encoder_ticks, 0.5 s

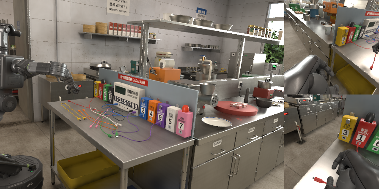R joints 39 95 -54 129 55 -30 79, 406 -316 83, 12 49 -87, 97 -25 0, 10, tips 18 29 106, 18 65 108, 6 44 74, -10 40 66, -22 39 60. L joints 66 8 -31 57 79 -83 -2, 575 -17 134, -47 -47 -74, -71 70 0, 13, tips 15 -27 124, 15 -66 125, 6 -44 74, -10 -41 66, -21 -39 59. Torso joints 248. Base. Camera -1034 -1684 526, 88 42 -21, 44 -90 6
2491,3132,1430,3513,2674,1712,2942,10,18,29,106,18,65,108,6,44,74,-10,40,66,-22,39,60,2795,2135,1700,2697,2949,1103,2021,13,15,-27,124,15,-66,125,6,-44,74,-10,-41,66,-21,-39,59,248,0,0,2048

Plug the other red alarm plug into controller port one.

2474,3070,1406,3505,2557,1695,3017,11,17,29,106,17,66,107,6,44,74,-10,40,65,-21,39,60,2795,2134,1700,2696,2949,1103,2021,13,15,-27,124,15,-67,125,6,-43,74,-10,-41,66,-21,-39,60,248,0,0,2048
